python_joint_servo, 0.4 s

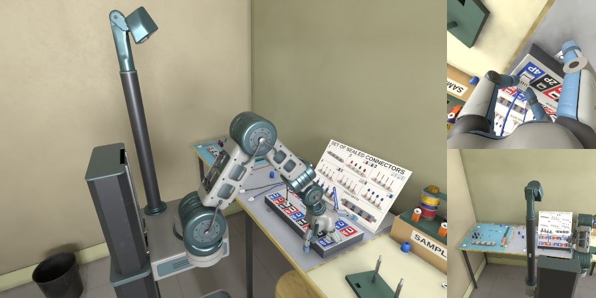R joints 93 -91 27 119 -2 4 -84, 517 -174 71, 49 1 -87, 11 99 7, 18, tips 0 -18 157, 104 0 152, 0 19 157, -104 0 152. Torso joints 592. Base. Camera -63 -686 731, 31 86 -40, 93 -36 -5
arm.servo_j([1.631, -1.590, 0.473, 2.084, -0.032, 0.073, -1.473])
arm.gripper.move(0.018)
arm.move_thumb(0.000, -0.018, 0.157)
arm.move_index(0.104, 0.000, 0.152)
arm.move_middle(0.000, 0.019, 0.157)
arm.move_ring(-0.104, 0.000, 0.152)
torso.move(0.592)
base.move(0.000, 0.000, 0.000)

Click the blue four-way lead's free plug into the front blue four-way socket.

arm.servo_j([1.623, -1.612, 0.448, 2.109, 0.012, 0.096, -1.465])
arm.gripper.move(0.003)
arm.move_thumb(0.000, -0.015, 0.155)
arm.move_middle(0.000, 0.013, 0.154)
